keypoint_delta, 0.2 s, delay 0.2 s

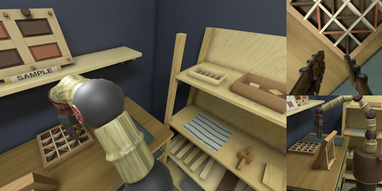R -383 624 488, 0 100 0, 7 0 100, 42. Base. Camera 774, 0 59 81, 100 0 0

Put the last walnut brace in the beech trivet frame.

R501478478498499450505501545 B500500500
